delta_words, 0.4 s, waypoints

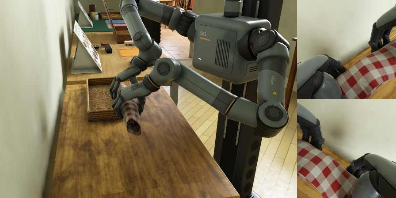R -92 460 1061, -6 98 -20, -95 -12 -29, 54, tips 17 8 123, 27 80 125, 6 77 125, -15 74 121. L -66 457 937, -13 98 17, 99 12 8, 53, tips 17 -11 124, 27 -82 125, 6 -78 125, -15 -72 121. Base. Camera 578, 0 40 92, 100 -1 0

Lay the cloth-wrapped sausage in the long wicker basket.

R left 38 away 83 tipright 1 close 15t502523498i499488498m500492498r500498500 L left 36 up 1 away 85 tipaway 0 close 14t501480498i499514498m500507499r500500500 B500500500
